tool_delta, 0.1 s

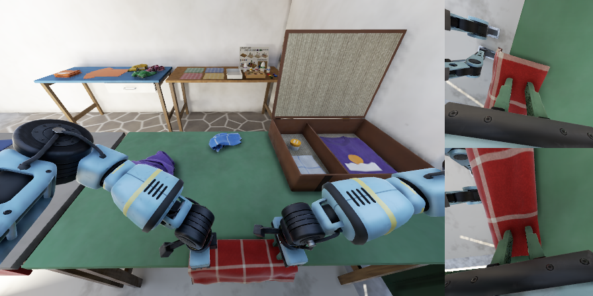R 181 563 140, 0 100 0, -10 0 100, 24. L -59 563 135, 1 100 -1, -10 1 99, 24. Base. Head 0 41. Camera 1376, 0 66 75, 100 0 0

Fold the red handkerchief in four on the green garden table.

R500500501500500500500 L500500501500500500499 B500500500 E500500
